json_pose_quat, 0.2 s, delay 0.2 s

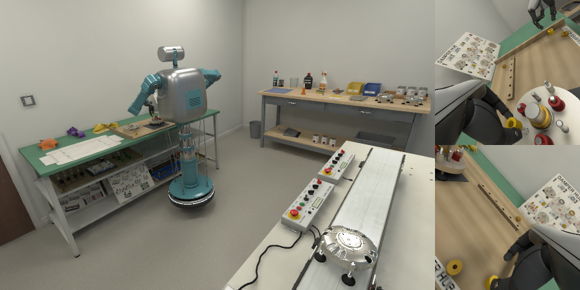R 334 -348 79, -1 0 -100, 98 18 -1, 22, tips 15 21 125, 15 72 125, 6 43 74. L 464 28 118, 0 0 -100, -50 86 0, 8, tips 15 -30 125, 15 -63 125, 7 -44 67. Base. Camera -1534 1245 739, 62 -67 -41, -75 -66 -4
{"right": {"position": [0.334, -0.348, 0.079], "rotation": [0.001, -0.640, -0.768, 0.003], "gripper": 0.022, "thumb": [0.015, 0.021, 0.125], "index": [0.015, 0.072, 0.125], "middle": [0.006, 0.043, 0.074]}, "left": {"position": [0.464, 0.028, 0.118], "rotation": [0.001, 0.261, -0.965, 0.001], "gripper": 0.008, "thumb": [0.015, -0.030, 0.125], "index": [0.015, -0.063, 0.125], "middle": [0.007, -0.044, 0.067]}, "base": [0.000, 0.000, 0.000]}

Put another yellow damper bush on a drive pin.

{"right": {"position": [0.332, -0.362, 0.072], "rotation": [0.001, -0.641, -0.768, 0.003], "thumb": [0.015, 0.022, 0.124], "middle": [0.006, 0.043, 0.073]}, "left": {"rotation": [0.000, 0.261, -0.965, 0.001], "gripper": 0.000, "thumb": [0.015, -0.035, 0.123], "index": [0.016, -0.057, 0.124], "middle": [0.007, -0.044, 0.068]}}
